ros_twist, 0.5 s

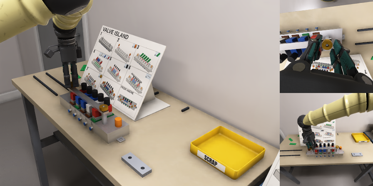R 617 -2 120, 0 1 -100, 25 97 1, 35. Camera 322 -997 570, 47 76 -45, 85 -52 0

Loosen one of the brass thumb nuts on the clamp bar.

twist: {linear: {x: -0.001, y: 0.001, z: 0.000}, angular: {x: 0.00, y: 0.03, z: -2.01}}
gripper: {position: 0.035}
